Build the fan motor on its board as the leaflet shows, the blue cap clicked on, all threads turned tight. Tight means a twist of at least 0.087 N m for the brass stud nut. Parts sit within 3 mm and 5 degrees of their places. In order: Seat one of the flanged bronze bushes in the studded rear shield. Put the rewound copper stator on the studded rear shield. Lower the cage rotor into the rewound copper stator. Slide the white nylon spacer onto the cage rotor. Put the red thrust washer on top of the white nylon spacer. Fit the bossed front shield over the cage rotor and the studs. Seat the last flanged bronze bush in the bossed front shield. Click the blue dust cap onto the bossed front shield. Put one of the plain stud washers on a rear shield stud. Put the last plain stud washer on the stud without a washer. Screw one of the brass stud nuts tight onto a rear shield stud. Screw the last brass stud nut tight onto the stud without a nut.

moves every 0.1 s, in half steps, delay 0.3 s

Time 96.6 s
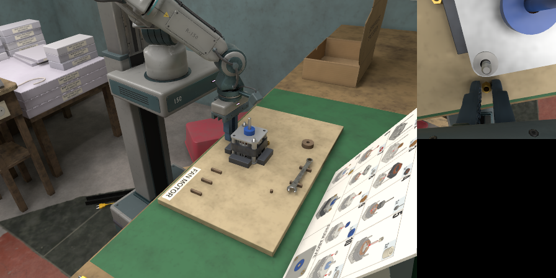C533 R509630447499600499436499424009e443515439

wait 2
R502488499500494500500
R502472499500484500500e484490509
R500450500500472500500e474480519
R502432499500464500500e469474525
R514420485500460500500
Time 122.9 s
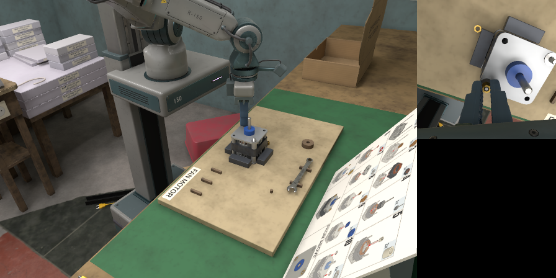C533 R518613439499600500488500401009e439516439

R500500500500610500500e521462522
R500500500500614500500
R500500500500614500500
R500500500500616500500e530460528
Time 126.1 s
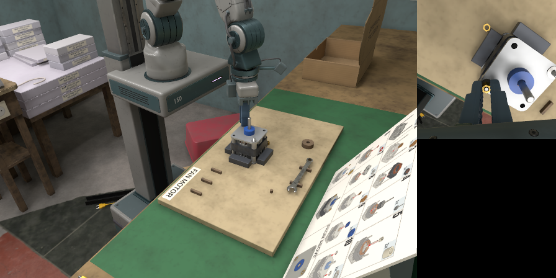C533 R519613438500600499498499400009e486483480

hold
hold
R500500500500500500510
R500500500500500500506
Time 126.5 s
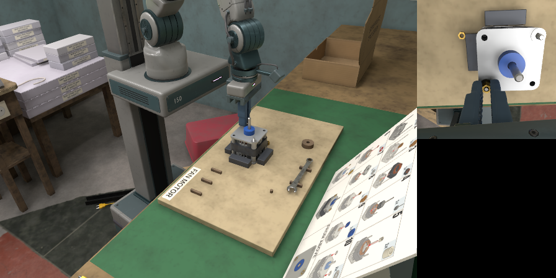C533 R519612438500600499449499414009e489483482

hold
hold
hold
hold
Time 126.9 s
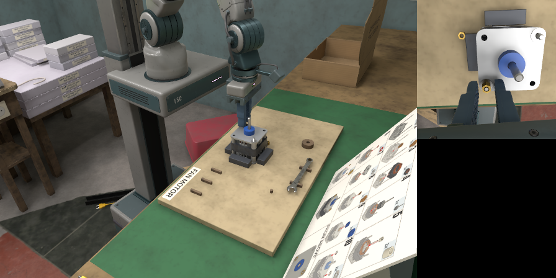C533 R519613438500600499449499414019e489483482

R503492500
R508482501500498500500
R528474502500484500500
R551472502500464500509
R566474502500436500500
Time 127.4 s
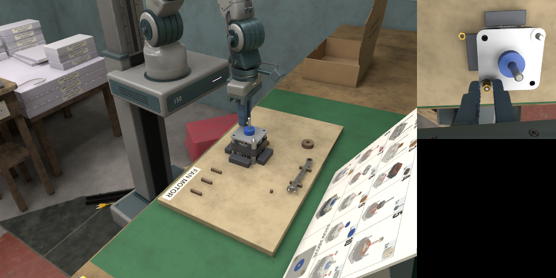C533 R519611438500600499449499414015e489483482

R567484503502414499500
R551510502502404499500
R534538503500402500500e513526456
R517558500500402500500e510532449
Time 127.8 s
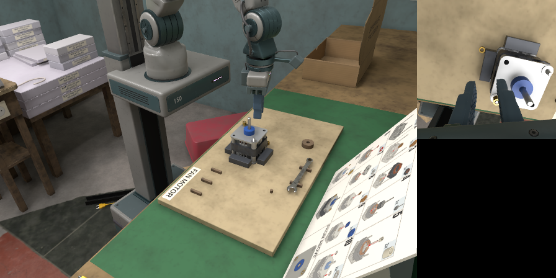C533 R530606439500600499481499402024e490482484

R504562499500406500500e508534447
R500550500500424500500
R500534500500448500500
R500516500500472500500
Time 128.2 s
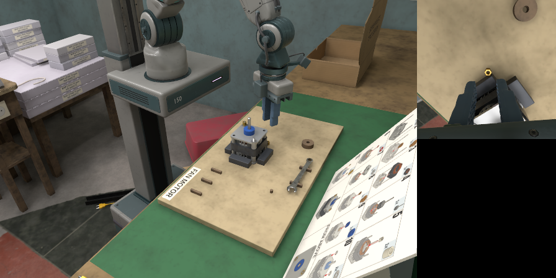C533 R536615439500600500550500413024e492487476

R500506500
hold
hold
R498512501
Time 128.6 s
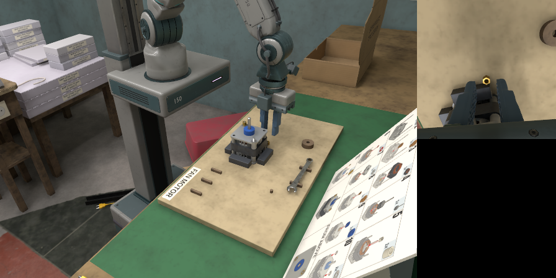C533 R536621439500600500576500434024e493491470

R498524501
R500532500500502500500
R500532500
R498528501
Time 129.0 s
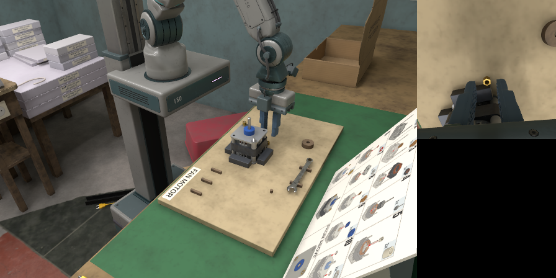C533 R536623439499600500575500434024e494492469

R500520500
R500510500
hold
R500500500
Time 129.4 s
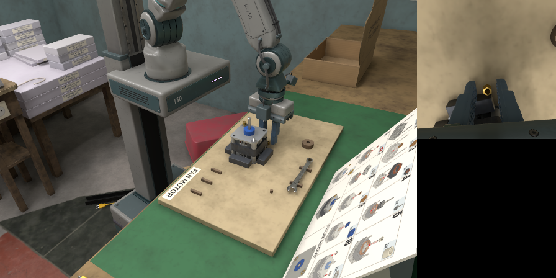C533 R536629439499600500575500434024e497495467

hold
R500500500500500500476
hold
hold
hold
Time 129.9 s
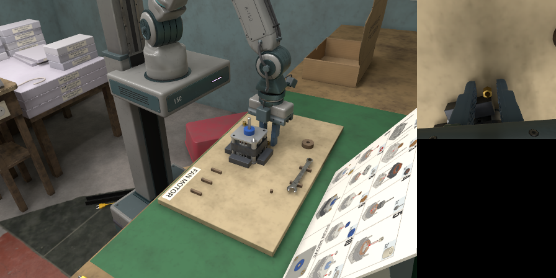C533 R536630439500600500575500434024e498496466

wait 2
R500496500500480500500
R500490500500456500500
R500484500500426500500
R500480500502404499500e458496476
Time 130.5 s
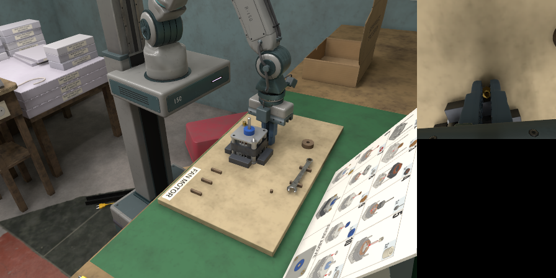C533 R536630439500600500576500434009e498496466

R499474498502394499500e450496475
R498468497500392500500e450494479
R499462498500390500500e451492486
R500458500500390500500e451494486
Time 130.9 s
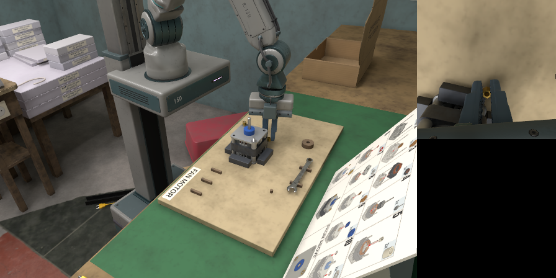C533 R536626440500600500599500486009e492495464

R499456498500390500500e448494486
R496454495500390500500e448496486
R496456491500390500500e449500485
R492460486500390500500e450506482
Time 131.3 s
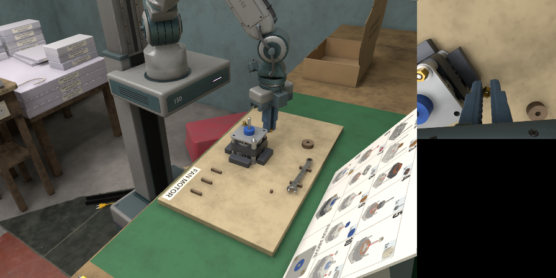C533 R536618439500600500579500561009e482494460

R490466480500390500500e449512478
R487470475500390500500e448516473
R485472469500392500500e449522470
R483476466500392500500e449526470
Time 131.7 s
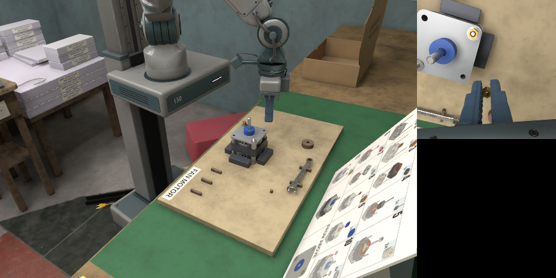C533 R534609437500600500511500599009e471493457

R480482463500390500500e449532468
R478484459500390500500e449536468
R477488458500390500500e451540466
R479490458500390500500e455544469
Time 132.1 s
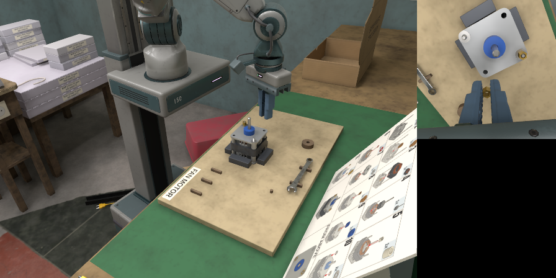C533 R531603430500600500437500578009e460498451

R483498466500390500500e462546468
R486508473500390500500e468548469
R491514481499390498500e473550470
R496518488499390498500e477550472
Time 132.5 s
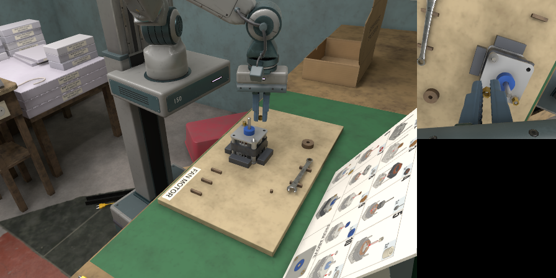C533 R526601422500600501400500509009e449506444

R497518492500390500500e481548474
R498518497500394500500e486544478
R500514500500416500500e490536483
R500510500500440500500
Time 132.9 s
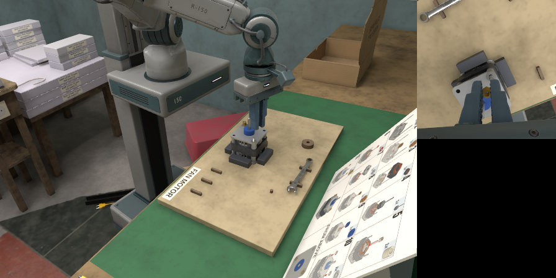C533 R524604418500600501424500435009e443516438

R500506500500468500500
hold
hold
hold
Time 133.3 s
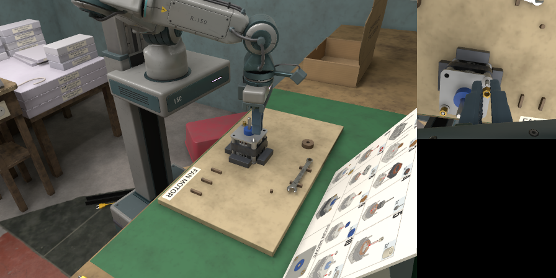C533 R524607418499600501470501405009e441524434

R500504500
R498508501
R498512501
R498514501
R500516500
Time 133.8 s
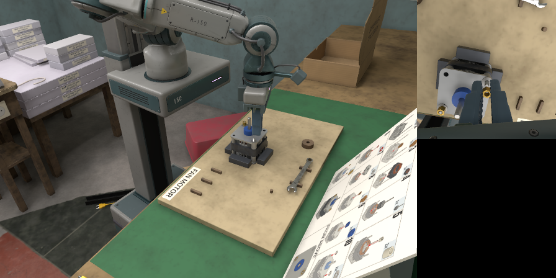C533 R524608418500600501471501404009e441525434

R501516502
R501514502
R500510500
R500506500
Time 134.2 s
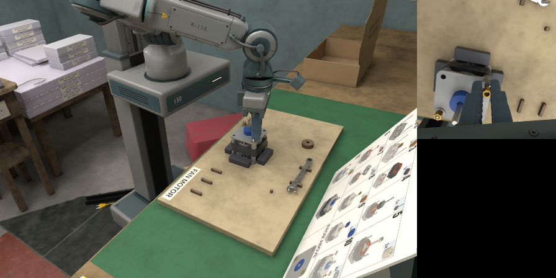C533 R524611418499600501471501404009e441526433

R500502500500508500500
R499502498500546500500e502490503
R498502497500588500500
R496502495500610500500e512470513
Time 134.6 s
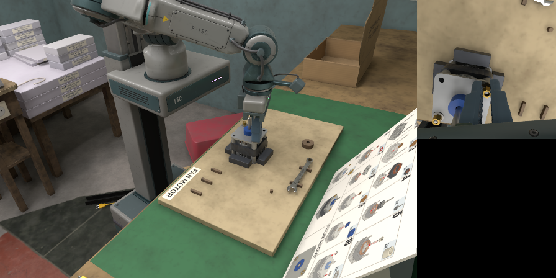C533 R524612418499600501470501404009e441527433

R495502496500616500500
R493502498500616500500e515466517
R494502499501616502500
R493502500501616502500
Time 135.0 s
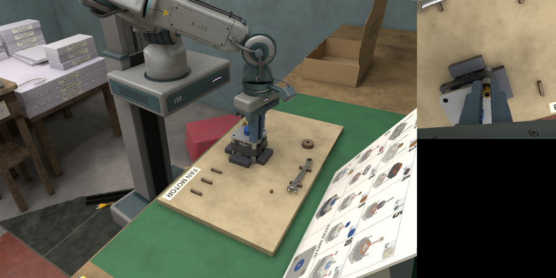C533 R524612417500600501420500440009e443522435

R494502502501616502500e520464520
R494502502501614502500
R495502504501614502500
R495502504500616503500e528464524
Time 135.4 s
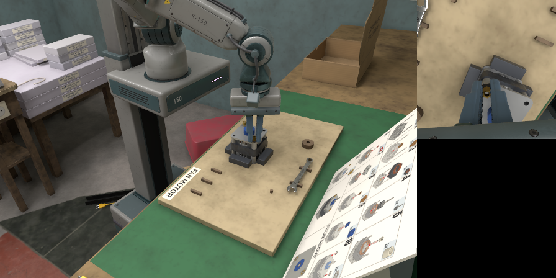C533 R522612417500600501402500520009e446514439

R496502505500616503500
R498502507501616502500
R499502506500614500500
R499502506501614502500e533472525
